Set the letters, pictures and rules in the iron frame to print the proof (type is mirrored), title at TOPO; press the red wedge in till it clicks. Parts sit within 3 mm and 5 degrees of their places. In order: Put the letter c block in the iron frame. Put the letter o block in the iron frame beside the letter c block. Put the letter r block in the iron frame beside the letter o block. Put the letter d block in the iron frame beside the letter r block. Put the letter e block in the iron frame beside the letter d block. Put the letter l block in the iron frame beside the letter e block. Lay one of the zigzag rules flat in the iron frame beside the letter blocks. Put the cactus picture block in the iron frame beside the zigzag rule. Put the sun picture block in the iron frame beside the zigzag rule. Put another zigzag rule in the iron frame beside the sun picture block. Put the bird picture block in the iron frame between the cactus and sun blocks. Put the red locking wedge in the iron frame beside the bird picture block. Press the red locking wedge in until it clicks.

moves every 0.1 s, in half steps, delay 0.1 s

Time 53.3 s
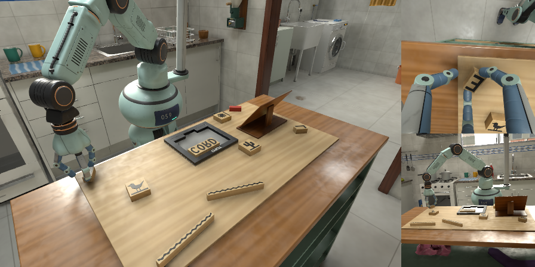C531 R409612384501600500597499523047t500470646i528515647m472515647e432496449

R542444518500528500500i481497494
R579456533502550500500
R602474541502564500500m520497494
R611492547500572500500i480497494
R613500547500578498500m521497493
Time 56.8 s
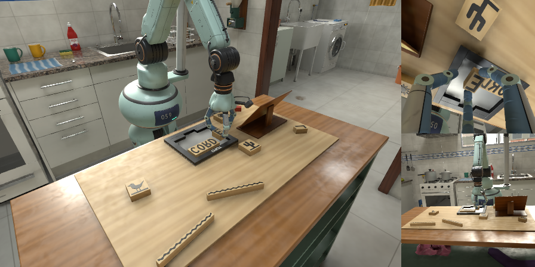C531 R518606431500600500423500436046t500470646i528515647m472515647e481480477

R500522498
R499518496
R499510494i469496488
R499504494
R499500496m531495487
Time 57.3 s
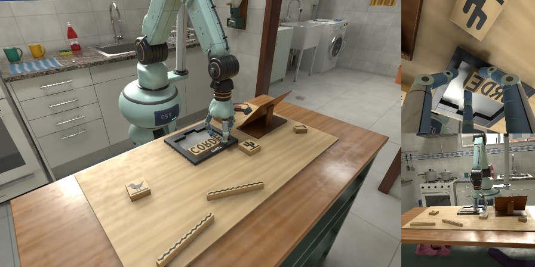C531 R518611430500600500423500437046t500470646i528515647m472515647e483482475

R498500498i468496487
hold
Ri468496487
Rm532495487
hold
Rt500493500i472499488m527498488
Rt500484500i481505492m518504492
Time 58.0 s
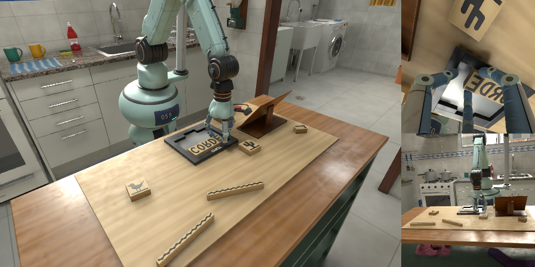C531 R518611429500600500423500437046t500470646i528515647m472515647e483483474

Ri483506492m516506492
Ri486508493m514507493
Ri488507495m512506495
Ri490508497m510506497
Ri492507498m508506498
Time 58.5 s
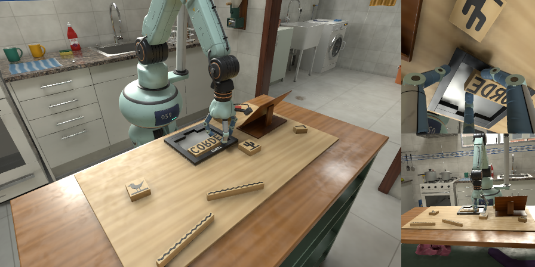C531 R518611430500600500423500437060t500455646i528520644m471520644e483483474

Ri494507499m506506499
Ri495507500m505506500
R498500498i496507500m504506500
Ri498505500m501503501
Ri500503500m499502501
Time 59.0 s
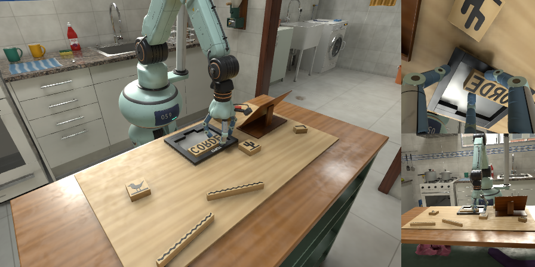C531 R518611429500600500423500437068t500454646i529528645m471527645e483483474

Ri502501501m498501501
Ri503500501m497500501
Ri504499501m496499501
Ri507495501m493497501
Ri508494501m493496501
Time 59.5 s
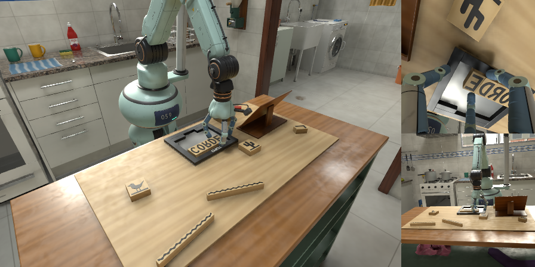C531 R517611429500600500423500437072t500454646i532529646m467527646e483483474

hold
R500494500
R499470504500494500500
R495448515500484500500
R480456553500458500500
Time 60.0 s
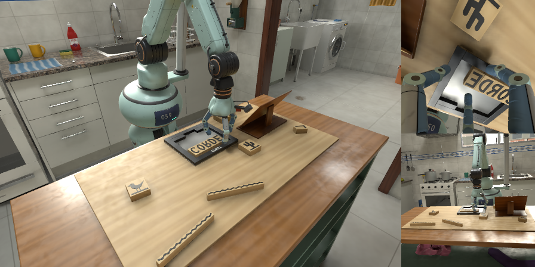C531 R517607430500600500425500434075t500454646i539523647m461523647e482481476

R472480586500432500500
R495494570500414500500
R529498532500404500500
R555502479502400502500
R568502439502396502500
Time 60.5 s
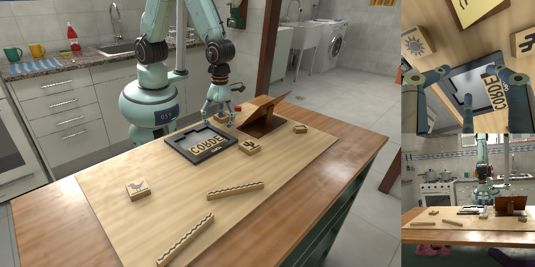C531 R518602443500600500488500401075t500454646i539523647m461523647e478473486

R571502423500396500500
R567500425500398498500
R564500428500398500500
R565500431498396500500
R573500436498396498500
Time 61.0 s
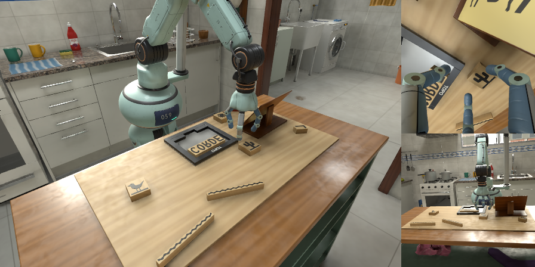C531 R537602423499600501576501435075t500454646i539523647m461523647e489486475

R579500447498396498500
R585502469498398500500
R591500490498396500500
R592500517498396500500
R591500539498396500500
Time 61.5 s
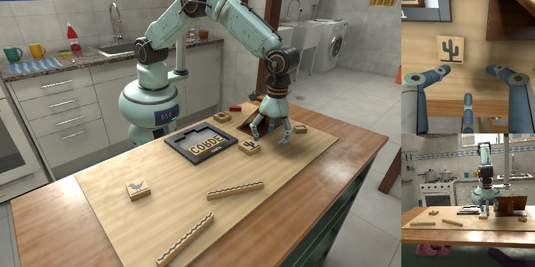C531 R560602414500600500596500528075t500454646i539523647m461523647e501502468

R589500557500396500500
R587500569500398498500
R588500575500400498500
R588500575500406500500
R579502567500422500500
